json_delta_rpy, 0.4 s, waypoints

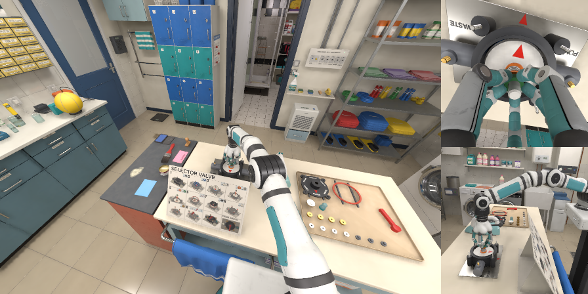R 718 320 108, -1 0 -100, 64 77 0, 23, tips 0 -20 146, 18 -6 146, 11 15 146, -12 17 146, -19 -6 146. Base. Head 15 41. Camera 25 211 860, 72 19 -66, 26 -97 0

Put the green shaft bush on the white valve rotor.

{"arm": {"position": {"x": -0.2, "y": -0.2, "z": -0.3}, "rotation": {"roll": -0.1, "pitch": 0.0, "yaw": 0.0}, "grip": 0.16, "thumb": {"thumb_x": 0.0, "thumb_y": -1.2, "thumb_z": 0.1}, "index": {"index_x": 1.1, "index_y": 0.0, "index_z": 0.0}, "middle": {"middle_x": 0.6, "middle_y": 1.2, "middle_z": 0.0}, "ring": {"ring_x": -0.2, "ring_y": 1.2, "ring_z": 0.2}, "little": {"little_x": -1.1, "little_y": -0.1, "little_z": 0.1}}, "base": {"forward": 0.0, "left": -0.2, "turn_left": 0.0}}
